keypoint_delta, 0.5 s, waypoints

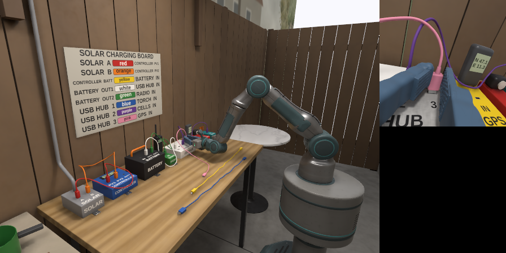R -10 437 1296, -67 4 74, 74 -1 67, 16. Base. Camera 513, 0 27 96, 100 0 0

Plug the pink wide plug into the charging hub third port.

R501520500511502512488502490 B500500500
